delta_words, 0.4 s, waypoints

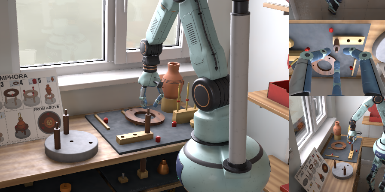R 46 655 1671, 0 100 0, -100 0 4, 38, tips 0 -27 146, 23 14 147, -23 14 146. Base. Camera 830, 1 35 94, 100 -4 0

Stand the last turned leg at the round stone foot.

R right 1 down 75 away 1 tipaway 0t500500500i500500500m500500500 B500500500
